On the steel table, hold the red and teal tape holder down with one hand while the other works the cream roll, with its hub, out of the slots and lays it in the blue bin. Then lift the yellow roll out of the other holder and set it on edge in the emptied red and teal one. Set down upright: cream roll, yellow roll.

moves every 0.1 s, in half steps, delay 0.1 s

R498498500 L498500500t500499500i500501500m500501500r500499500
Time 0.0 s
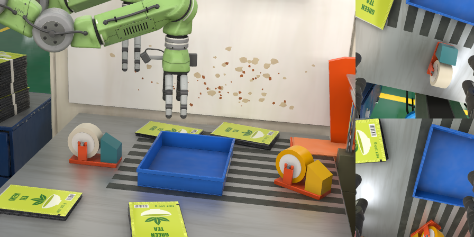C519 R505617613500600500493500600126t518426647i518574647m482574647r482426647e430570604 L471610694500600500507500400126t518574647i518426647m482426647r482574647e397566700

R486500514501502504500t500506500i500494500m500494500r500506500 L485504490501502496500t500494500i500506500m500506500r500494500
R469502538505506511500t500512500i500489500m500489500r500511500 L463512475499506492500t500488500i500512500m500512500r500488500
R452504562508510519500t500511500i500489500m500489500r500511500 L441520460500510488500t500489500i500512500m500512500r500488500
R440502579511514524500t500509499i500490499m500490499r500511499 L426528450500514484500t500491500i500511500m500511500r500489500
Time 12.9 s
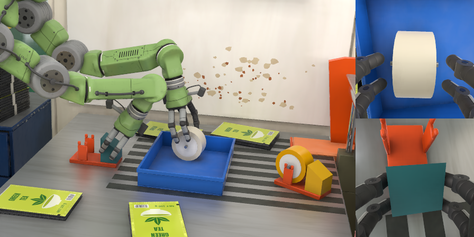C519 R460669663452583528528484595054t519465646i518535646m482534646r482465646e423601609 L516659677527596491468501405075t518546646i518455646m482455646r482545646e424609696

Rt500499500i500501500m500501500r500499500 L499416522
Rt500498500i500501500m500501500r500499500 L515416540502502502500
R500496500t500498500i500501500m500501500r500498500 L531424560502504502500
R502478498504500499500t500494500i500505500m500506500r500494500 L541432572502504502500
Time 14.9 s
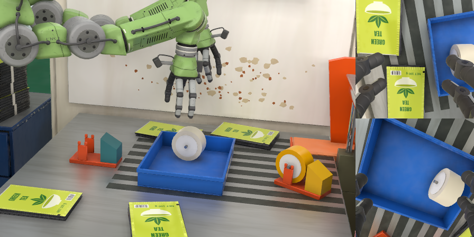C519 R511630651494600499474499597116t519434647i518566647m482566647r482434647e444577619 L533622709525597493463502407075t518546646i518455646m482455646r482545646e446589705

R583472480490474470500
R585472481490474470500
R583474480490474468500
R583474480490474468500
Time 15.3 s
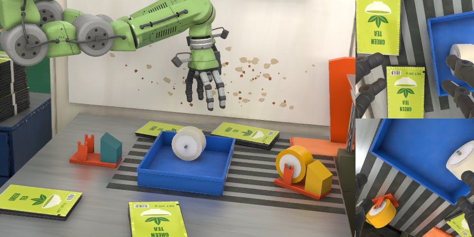C519 R529624647515599492458513590116t519434647i518566647m482566647r482434647e450576620 L533622709525597493463502407075t518546646i518455646m482455646r482545646e446589705

R583474480490474468500e518498500 Le502502500
R585474481490474468500
R583476480492472469500
R583476478492472469500
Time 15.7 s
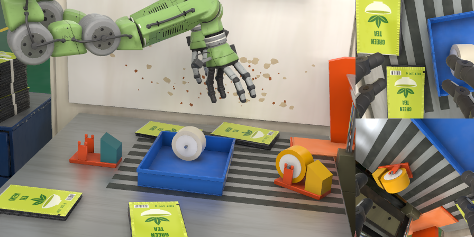C519 R548619643536593490446530579116t519434647i518566647m482566647r482434647e454575620 L533622709525597493463502407075t518546646i518455646m482455646r482545646e446589705

R583476478492474469500
R583476480490474468500
R583476480490474470500
R581474480492474471500
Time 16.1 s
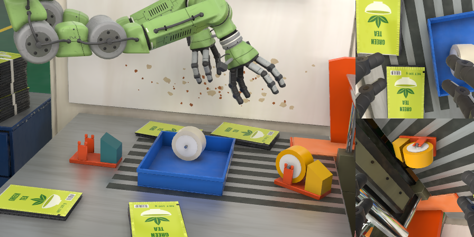C519 R566614639556582492440547565116t519434647i518566647m482566647r482434647e458577619 L533622709525597493463502407075t518546646i518455646m482455646r482545646e446589705

R575478481493476473500
R546486488496486481500
hold
hold
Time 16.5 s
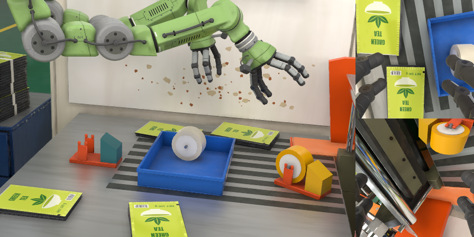C519 R579610636568573497440558554116t519434647i518566647m482566647r482434647e463577617 L533622709525597493463502407075t518546646i518455646m482455646r482545646e446589705

hold
hold
hold
hold
L498498498
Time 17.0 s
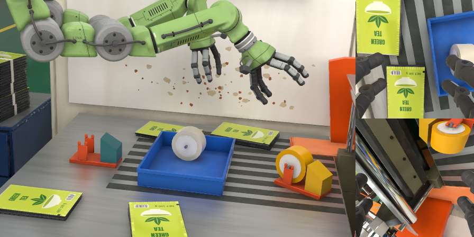C519 R579610636568573497440558555116t519434647i518566647m482566647r482434647e463577617 L533622709525597493463502407075t518546646i518455646m482455646r482545646e446589705

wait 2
L496498499
hold
R498502500 L498502500
R498512500e502510500 L498512500e504510499
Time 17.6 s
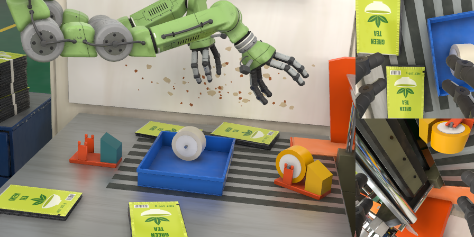C519 R579610636568573497440558555116t519434647i518566647m482566647r482434647e463577617 L533622709525597493463502407075t518546646i518455646m482455646r482545646e446590705

R498528500e502522500 L498528500e502522498
R498538498e502528500 L498536500e502530498
R498530498e502526500 L498530498e504528499
R498526498e502526500 L498526498e504526499
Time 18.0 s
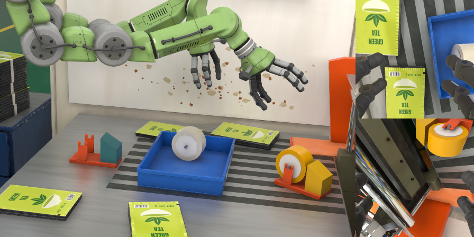C519 R579615636568573497440558555116t519434647i518566647m482566647r482434647e463581617 L533627709524597493463502407075t518546646i518455646m482455646r482545646e445593705

R496522499e502526500 L498524500e504524499
R496522499e502524500 L496522499e504524501
R498520500e504522501 L498520500e504522499
R498520500e504522501 L498520500e504522499
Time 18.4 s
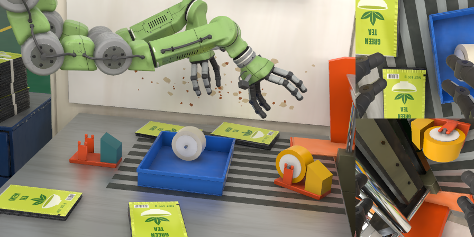C519 R579620636568573497440558555116t519434647i518566647m482566647r482434647e462587617 L533632709525597493463502407075t518546646i518455646m482455646r482545646e445599705

R498522498e504524501 L498524500e504522499
R498524498e502524500 L498524498e504524499
R498524500e504522501 L496522498e504524499
R498522500e504522501 L498522500e504524499
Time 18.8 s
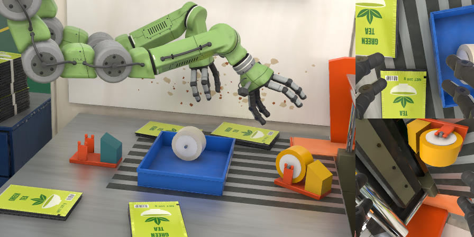C519 R579626636568573497440558555116t519434647i518566647m482566647r482434647e462592617 L533638709524597493463502407075t518546646i518455646m482455646r482545646e445604705

R498520500e504522501 L498522500e504522501
R496522498e502524500 L498522500e504522499
R498520500e502522500 L498520500e504522499
R498522500e504522501 L498522500e504524499
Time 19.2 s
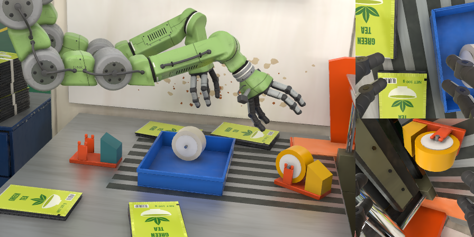C519 R579630636568573497440558555116t519434647i518566647m482566647r482434647e462597617 L533642709525597493463502407075t518546646i518455646m482455646r482545646e445609705

R498522500e504522501 L498522500e504524499
R498524498e502524500 L498522498e504522499
R498520498e502522500 L498520498e504522499
R498510500e504518501 L498512500e506518499
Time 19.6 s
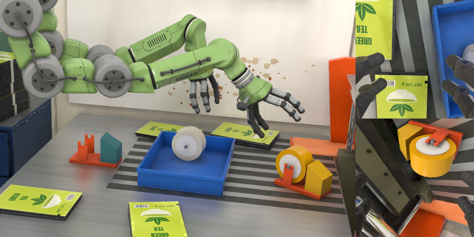C519 R579635636568573497440558555116t519434647i518566647m482566647r482434647e463602617 L533647709525597493463502407075t518546646i518455646m482455646r482545646e445614705

R496502499e504510501 Le506510501
Re502502500
hold
Re504498501 Le504500499
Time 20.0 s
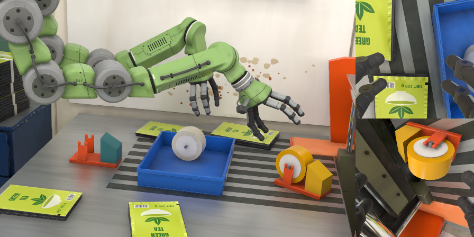C519 R579637636568573497440558555116t519434647i518566647m482566647r482434647e463604617 L533649709525597493463502407075t518546646i518455646m482455646r482545646e446616705

hold
hold
R504524501500498500500
R508550501
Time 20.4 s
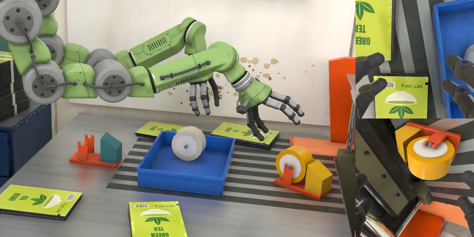C519 R579637636568573497440558555116t519434647i518566647m482566647r482434647e463604617 L533649709525597493463502407075t518546646i518455646m482455646r482545646e446616705

R512572500
R518576498500500498500
R524572499
R531558498
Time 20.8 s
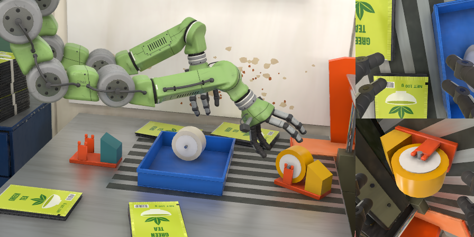C519 R583652636568573497440558554116t519434647i518566647m482566647r482434647e465607617 L533649709525597493463502407075t518546646i518455646m482455646r482545646e446616705

R531544498
R529534498
R524524499
R518518498
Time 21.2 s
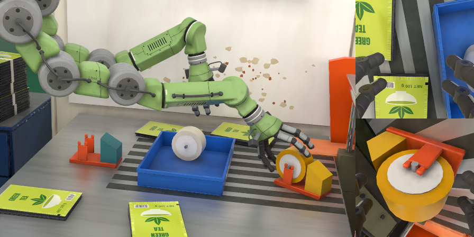C519 R589661636569573497440559554116t519434647i518566647m482566647r482434647e471606618 L533649709525597493463503407075t518546646i518455646m482455646r482545646e446617705

R508510499
hold
hold
hold
hold
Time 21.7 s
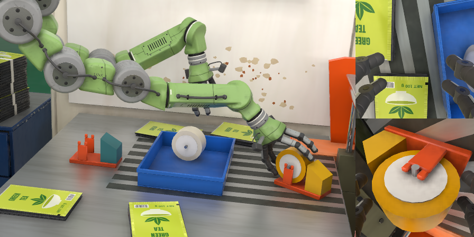C519 R591663636569573498440559554116t519434647i518566647m482566647r482434647e474604618 L533649709525597493463502407075t518546646i518455646m482455646r482545646e446616705

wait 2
R496496499
hold
R496498499
hold
Rt500503500i500498500m500498500r500502500
Rt500509500i500493500m500493500r500508500
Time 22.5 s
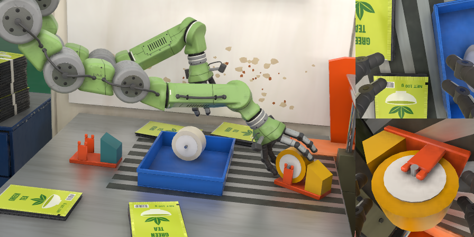C519 R591663636569573498440559554116t519434647i518566647m482566647r482434647e474605618 L533649709525597493463502407075t518546646i518455646m482455646r482545646e446616705

Rt500512500i500489500m500489500r500512500
Ri500489500m500489500r500511500
Rt500506500i500489500m500489500r500511500
Rt500496500i500502500m500489500r500512500
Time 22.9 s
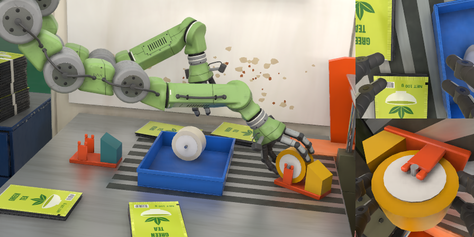C519 R591663636569573498440559554095t519445647i518556647m482555647r482446647e474605618 L533649709525597493463502407075t518546646i518455646m482455646r482545646e446616705

Rt500499501i500493501m500493501r500507501
Rt500514501i500474499m500475499r500525499
Rt500528499i500455493m500457493r500544493
Rt500532498i500450491m500451490r500551490
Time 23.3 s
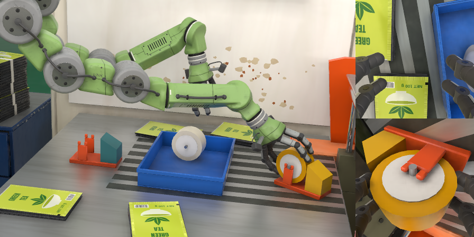C519 R591663636569573498440559554093t519444647i518553647m482551647r482447647e474605618 L533649709525597493463502407075t518546646i518455646m482455646r482545646e446616705

R498496498i500452491m500453490r500551489
R498492498
R498486498
R496478499
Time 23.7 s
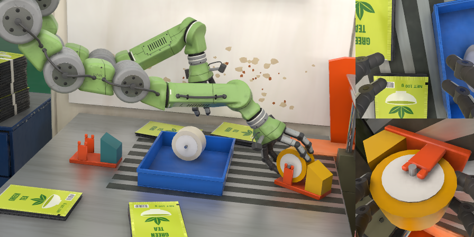C519 R591663636569573498440559554092t519445647i518552647m482550647r482447647e474604618 L533649709525597493463502407075t518546646i518455646m482455646r482545646e446616705

R496476499
R496484499
hold
hold
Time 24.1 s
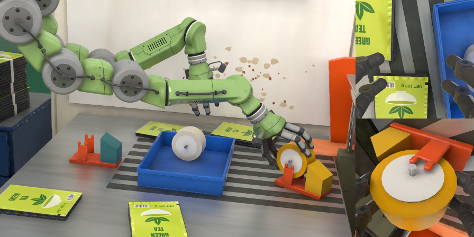C519 R591659636569573498440559554092t519445647i518552647m482550647r482447647e473604618 L533649709525597493463502407075t518546646i518455646m482455646r482545646e446616705

R498470500
R496442499
R492412501
R480406501500498500500
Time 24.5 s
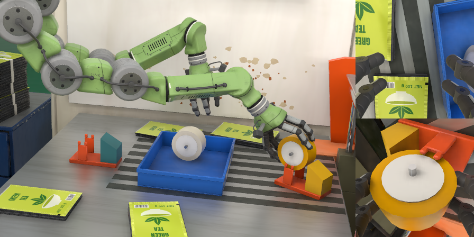C519 R591652636569573498440559554092t519445647i518552647m482550647r482447647e473603618 L533649709525597493463502407075t518546646i518455646m482455646r482545646e446616705

R453412508500494500500e462494495 Le504502501
R418438514500492500500
R395468519500490500500
R385492520500490500500
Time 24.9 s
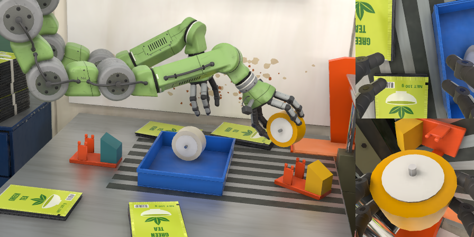C519 R579636639569572501438559552092t519445647i518552647m482550647r482447647e465603617 L533649709524597493463502407075t518546646i518455646m482455646r482545646e446617705

R383502519500488502500
R383504519500488502500
R384502522500488500500
R382504521500488500500
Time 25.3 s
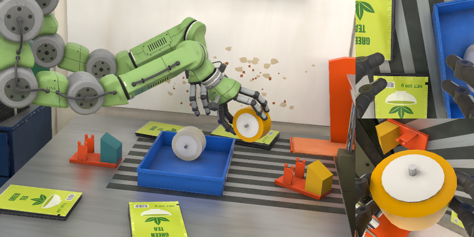C519 R555636643569572507434559546092t519445647i518552647m482550647r482447647e445612614 L533649709524597493463502407075t518546646i518455646m482455646r482545646e446617705

R382504521500488502500
R382504521500488502500
R382502521500488500500
R383504519500488500500
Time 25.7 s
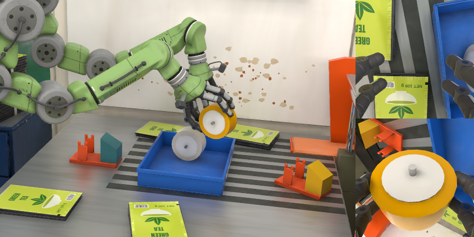C519 R532637648568572512430559541092t519445647i518552647m482550647r482447647e426618609 L533649709524597493463502407075t518546646i518455646m482455646r482545646e446617705

R383504519500488502500
R382504521500488502500
R384504522500488502500e431514455
R384504522500488500500e445526453 Le498494500
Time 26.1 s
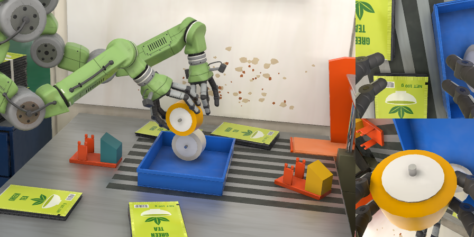C519 R508637652567572518427559535092t519445647i518552647m482550647r482447647e408620601 L533649709525597493463502407075t518546646i518455646m482455646r482545646e446617705

R382504521502488502500
R382502521502488502500
R383504519500488502500
R382504521500488500500
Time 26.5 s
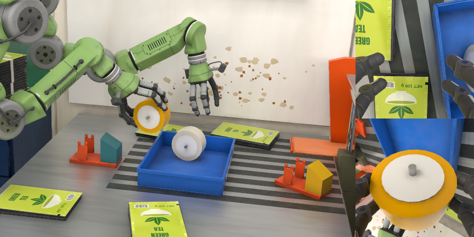C519 R484638657565572524425559529092t519445647i518552647m482550647r482447647e398623590 L533649709525597493463502407075t518546646i518455646m482455646r482545646e446616705

R382504521500488500500
R382504521500488500500
R382504521500488502500
R384506522500488502500
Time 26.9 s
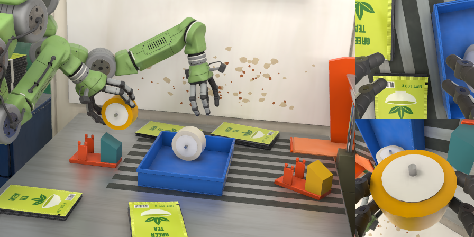C519 R460638661564571529423559523092t519445647i518552647m482550647r482447647e399621576 L533649709525597493463502407075t518546646i518455646m482455646r482545646e446616705

R391510520500488502500
R401518518500490500500
R432534514500494500500
R465546508
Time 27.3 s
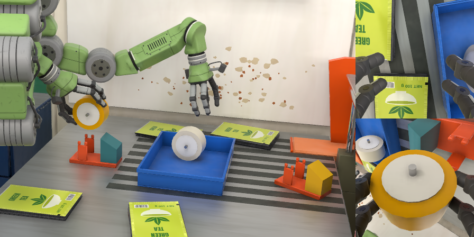C519 R439641665561571534421559517092t519445647i518552647m482550647r482447647e412621572 L533649709525597493463503407075t518546646i518455646m482455646r482545646e446616705

R486534502500498502500
R494512499
hold
R498500500
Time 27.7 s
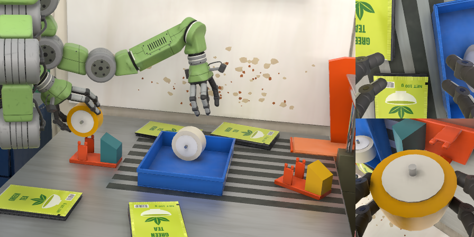C519 R437646666560572535421559516092t519445647i518552647m482550647r482447647e414623572 L533649709525597493463503407075t518546646i518455646m482455646r482545646e446616705

hold
hold
hold
R500500502
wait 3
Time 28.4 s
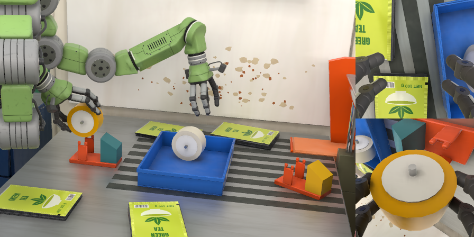C519 R437646666560572535421559516092t519445647i518552647m482550647r482447647e414623573 L533649709525597493463503407075t518546646i518455646m482455646r482545646e446616705

R498520500
R500542502
R500550502
R498546500
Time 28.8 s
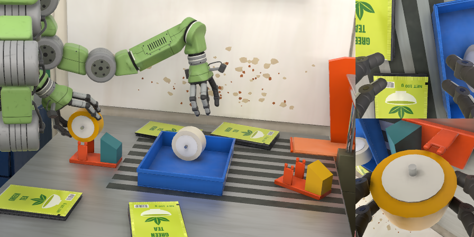C519 R437652667560572534421559516092t519445647i518552647m482550647r482447647e414624572 L533649709525597493463503407075t518546646i518455646m482455646r482545646e446616705

R498538500
R498532500
R498528500
R498524500
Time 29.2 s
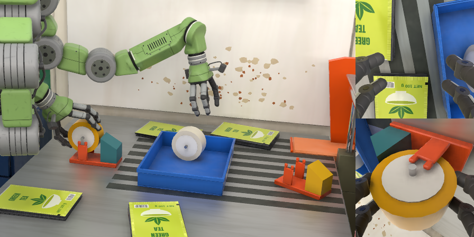C519 R437660667560572534421559516092t519445647i518552647m482550647r482447647e414627571 L533649709525597493463503407075t518546646i518455646m482455646r482545646e446616705

R498522500
R498518500
R498512500
R498506498
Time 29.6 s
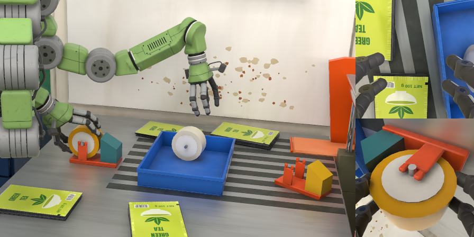C519 R437664667561572535421559517091t519444647i518552647m482550647r482447647e414628570 L533649709525597493463503407075t518546646i518455646m482455646r482545646e446616705

R498504498
R498502498
Re499536508
Re499536508
hold
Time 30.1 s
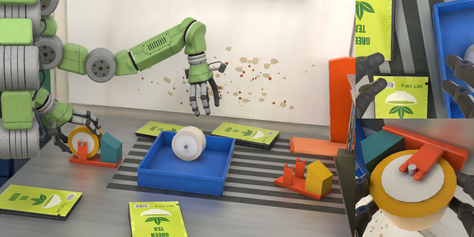C519 R437664667560572535421559516091t519444647i518552647m482550647r482447647e414628570 L533649709525597493463502407075t518546646i518455646m482455646r482545646e446616705

hold
R498500500500500500500
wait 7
Rt500522500i500465497m500467496r500537496
Rt500506500i500490500m500490500r500511500
Rt500499500i500501500m500501500r500499500
Rt500499500i500501500m500501500r500499500
Rt500499500i500502500m500502500r500499500
Rt500498500i500502500m500502500r500499500
Rt500495500i500506500m500508500r500495500
Rt500490499i500511500m500513500r500488500
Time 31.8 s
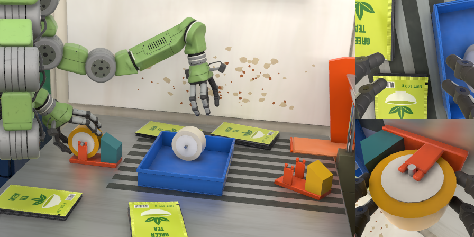C519 R437664667560572535421559516098t519441647i518555647m482553647r482444646e414629570 L533649709525597493463503407075t518546646i518455646m482455646r482545646e446616705

R498500500t500493500r500490500
Rt500497500r500495500
hold
hold
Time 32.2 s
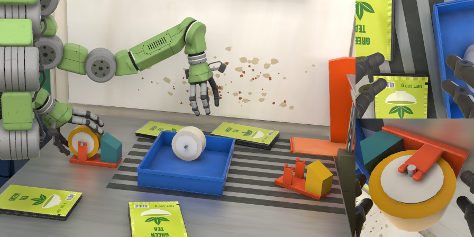C519 R437664667560572535421559516116t519433647i518565647m482565647r482434647e414629570 L533649709525597493463503407075t518546646i518455646m482455646r482545646e446616705

hold
hold
hold
Re498510502 Le500498500
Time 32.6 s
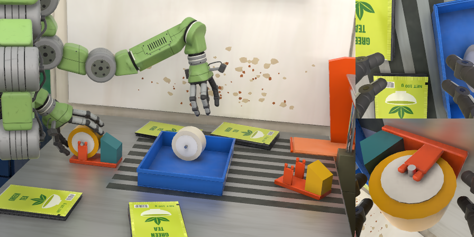C519 R437664667560572535421559516116t519433647i518566647m482566647r482434647e414629570 L533649709525597493463502407075t518546646i518455646m482455646r482545646e446616705

hold
hold
R496494499500502502500
R486478500501502508500
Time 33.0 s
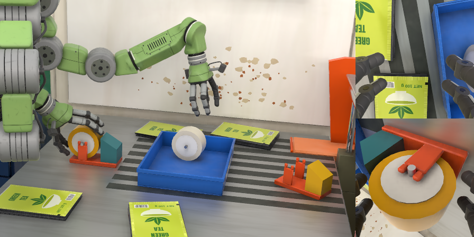C519 R437664667560572535421559516116t519433647i518566647m482566647r482434647e414630570 L533649709525597493463502407075t518546646i518455646m482455646r482545646e446616705

R477456503502500514500
R473436505504500519500
R477420505505500523500
R488406502505500523500
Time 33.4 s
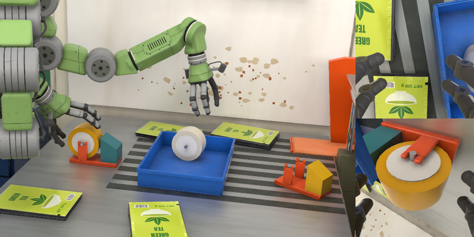C519 R433656667554576536416551518116t519433647i518566647m482566647r482434647e414629572 L533649709525597493463502407075t518546646i518455646m482455646r482545646e446616705

R502400500503500521500
R516400500502500512500
R529406498501500506500
R531414498
